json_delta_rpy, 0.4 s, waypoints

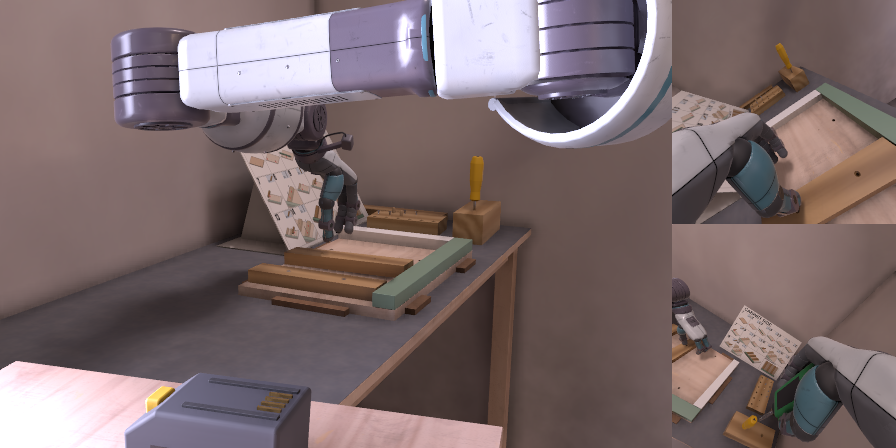R 729 -388 1317, 0 1 -100, 88 47 0, 35, tips 8 27 152, 30 78 153, 9 87 155. L 728 34 938, 0 1 -100, -48 88 1, 58, tips 23 -20 154, 29 -98 155, 6 -98 154. Base. Camera -449 855 1259, 80 -56 -21, -57 -82 0

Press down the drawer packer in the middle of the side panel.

{"right": {"position": {"x": 1.6, "y": -0.1, "z": -1.8}, "rotation": {"roll": -0.1, "pitch": 0.1, "yaw": 0.0}, "grip": 0.17, "thumb": {"thumb_x": 9.0, "thumb_y": 34.1, "thumb_z": -9.2}, "index": {"index_x": -0.6, "index_y": -18.0, "index_z": -6.3}, "middle": {"middle_x": -0.7, "middle_y": -14.8, "middle_z": -5.0}}, "left": {"position": {"x": -81.7, "y": -44.9, "z": -1.9}, "rotation": {"roll": -0.3, "pitch": 0.2, "yaw": 0.0}, "grip": 0.50, "thumb": {"thumb_x": -1.5, "thumb_y": 1.4, "thumb_z": -0.8}, "index": {"index_x": 0.0, "index_y": 0.2, "index_z": 0.0}, "middle": {"middle_x": 0.0, "middle_y": 0.2, "middle_z": -0.1}}, "base": {"forward": 0.1, "left": 0.0, "turn_left": 0.0}}
